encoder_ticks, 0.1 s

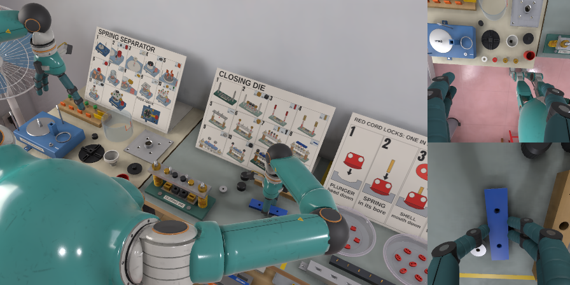R joints 69 64 -70 93 -99 75 -141, 484 -286 816, 1 0 -100, 99 10 1, 26, tips 0 -22 145, 12 20 146, -12 21 146. L joints 96 101 -56 126 -61 101 -38, 309 321 1128, 0 0 -100, 0 -100 0, 126, tips 0 75 145, 12 -74 147, -12 -74 147. Torso joints 475. Base. Camera -232 -458 1794, 63 33 -70, 49 -87 3
2831,2771,1250,3105,921,2905,438,26,0,-22,145,12,20,146,-12,21,146,3135,3202,1409,3485,1360,3192,1618,126,0,75,145,12,-74,147,-12,-74,147,475,0,0,2048

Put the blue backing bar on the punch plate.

2834,2775,1252,3110,923,2908,440,10,0,-9,141,12,11,143,-12,11,143,3136,3201,1410,3484,1360,3192,1618,126,0,75,145,12,-74,147,-12,-74,147,475,0,0,2048
